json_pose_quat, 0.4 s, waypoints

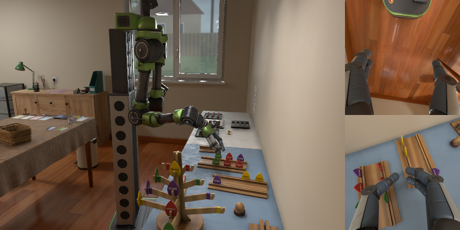R 457 -373 923, 58 -34 -74, -46 -89 4, 13, tips 0 -16 145, 12 15 146, -12 15 147. L 16 422 887, 0 0 -100, -100 0 0, 126, tips 0 75 145, 12 -74 147, -12 -74 147. Base. Camera 273 -1616 1404, -5 97 -24, 100 5 0
{"right": {"position": [0.457, -0.373, 0.923], "rotation": [0.105, 0.908, -0.214, 0.344], "gripper": 0.013, "thumb": [0.000, -0.016, 0.145], "index": [0.012, 0.015, 0.146], "middle": [-0.012, 0.015, 0.147]}, "left": {"position": [0.016, 0.422, 0.887], "rotation": [0.001, 0.707, -0.707, 0.000], "gripper": 0.126, "thumb": [0.000, 0.075, 0.145], "index": [0.012, -0.074, 0.147], "middle": [-0.012, -0.074, 0.147]}, "base": [0.000, 0.000, 0.000]}

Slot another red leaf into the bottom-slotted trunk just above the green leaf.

{"right": {"position": [0.491, -0.307, 0.885], "rotation": [0.078, 0.922, -0.141, 0.351], "index": [0.012, 0.014, 0.147]}, "left": {"rotation": [0.000, 0.707, -0.707, -0.001]}}
